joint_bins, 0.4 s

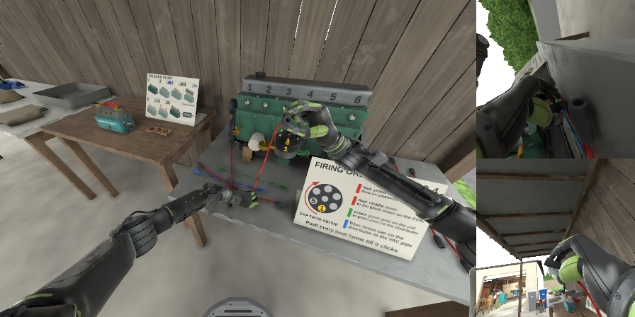R joints 56 57 -58 100 27 47 98, 462 -126 487, -13 99 6, 50 2 86, 14, tips 15 32 124, 24 61 126, 6 61 125, -11 43 56, -22 41 51. L joints 49 12 -73 48 -47 41 12, 564 -66 25, 67 -56 -49, 65 76 1, 29, tips 15 -25 125, 24 -68 126, 6 -69 125, -10 -40 66, -22 -39 59. Torso joints 398. Base. Head 0 41. Camera 107 -2 675, 75 0 -66, 0 -100 0

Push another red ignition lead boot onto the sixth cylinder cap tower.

128 128 128 128 128 128 128 0 128 128 128 128 128 128 128 128 128 128 128 128 128 128 128 127 130 128 131 128 127 129 53 128 123 128 128 134 128 128 132 128 128 128 128 128 128 128 128 128 128 128 128 128
